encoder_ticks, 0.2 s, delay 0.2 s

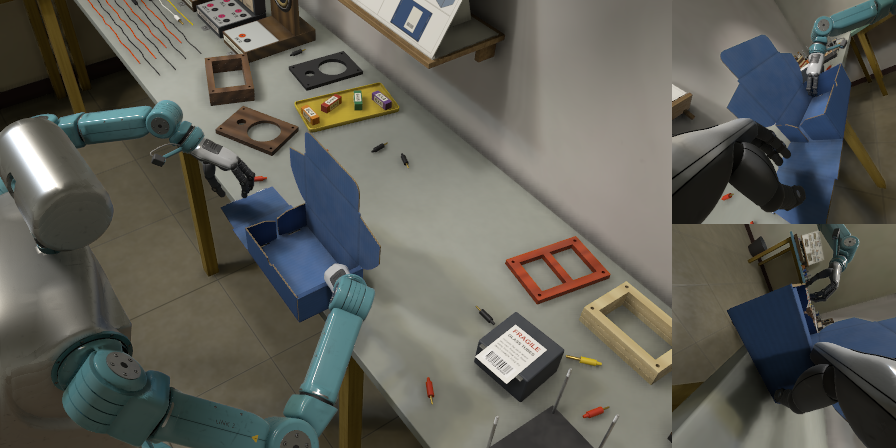R joints 60 29 -40 91 69 -61 -62, 632 -107 802, 49 8 -87, 3 99 11, 5, tips 14 48 122, 21 68 124, 4 69 125. L joints 57 67 -40 112 88 -51 -10, 540 251 864, 11 -21 -97, -71 67 -23, 42, tips 15 -18 124, 21 -75 125, 4 -75 125. Torso joints 173. Base. Camera 96 -887 1969, 38 59 -71, 84 -54 -1
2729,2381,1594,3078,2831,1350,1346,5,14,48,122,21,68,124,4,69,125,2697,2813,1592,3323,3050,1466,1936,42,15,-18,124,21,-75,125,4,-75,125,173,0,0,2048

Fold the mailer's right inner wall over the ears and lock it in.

2712,2381,1586,3068,2818,1369,1321,0,16,56,119,21,63,123,4,66,124,2524,2906,1647,3303,3239,1667,1877,42,15,-18,124,21,-75,125,4,-75,125,172,0,0,2048
